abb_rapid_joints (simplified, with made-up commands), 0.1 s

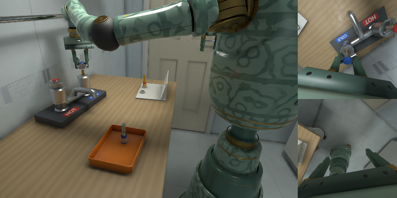R joints 93 54 -88 117 -127 111 -153, 414 -231 204, 0 0 -100, 0 -100 0, 110. L joints 68 53 -48 66 111 -127 -141, 528 480 173, 0 0 -100, 18 98 0, 33. Torso joints 392. Base. Camera -266 698 409, 72 -53 -45, -58 -81 3
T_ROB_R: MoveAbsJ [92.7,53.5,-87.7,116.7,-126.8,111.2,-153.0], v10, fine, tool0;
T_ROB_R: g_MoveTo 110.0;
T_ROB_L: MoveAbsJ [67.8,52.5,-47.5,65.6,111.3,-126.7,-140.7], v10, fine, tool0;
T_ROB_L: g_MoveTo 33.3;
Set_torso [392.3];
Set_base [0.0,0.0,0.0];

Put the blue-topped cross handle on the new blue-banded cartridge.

T_ROB_L: MoveAbsJ [66.3,52.3,-47.1,65.5,109.8,-124.9,-141.9], v60, fine, tool0;
T_ROB_L: g_MoveTo 23.7;
